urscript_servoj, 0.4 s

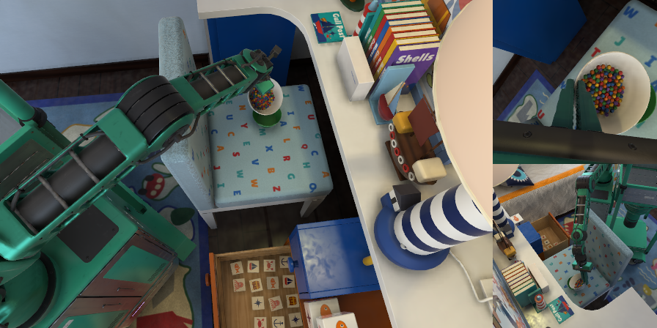R joints -76 73 19 58 -3 30 5, 244 825 616, -29 39 -87, 91 -18 -38, 5. Camera 668 239 1544, -25 31 -92, 79 62 -1
servoj([-1.3270, 1.2666, 0.3339, 1.0193, -0.0473, 0.5222, 0.0896])
rq_move(245)

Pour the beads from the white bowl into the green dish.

servoj([-1.2460, 1.2933, 0.4642, 1.0753, -0.0617, 0.3212, 0.2480])
rq_move(255)
